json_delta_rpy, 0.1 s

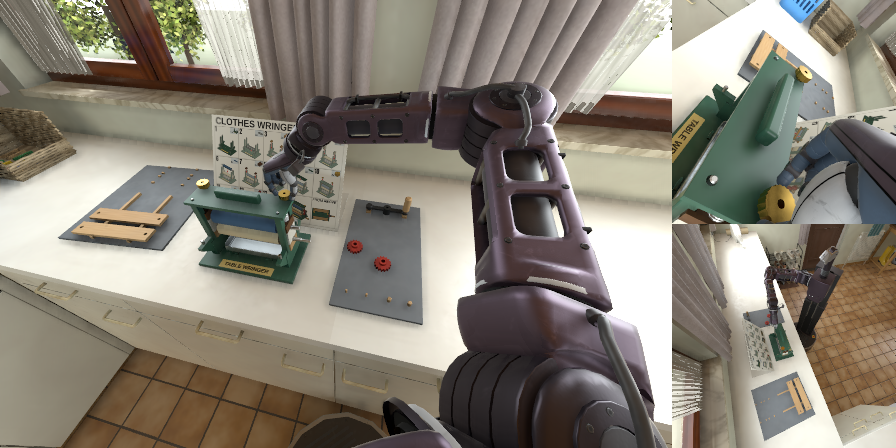R 560 -136 210, 0 -1 -100, 78 62 -1, 18, tips 12 18 104, 12 60 105, 5 36 61, -8 33 54, -18 32 49. Base. Head -28 46. Camera 122 -40 560, 61 -32 -72, -47 -88 0

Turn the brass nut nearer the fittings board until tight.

{"arm": {"position": {"x": -0.1, "y": -0.6, "z": 0.1}, "rotation": {"roll": 0.1, "pitch": -0.3, "yaw": 9.6}, "grip": 0.15, "thumb": {"thumb_x": -0.4, "thumb_y": 0.7, "thumb_z": 1.0}}}
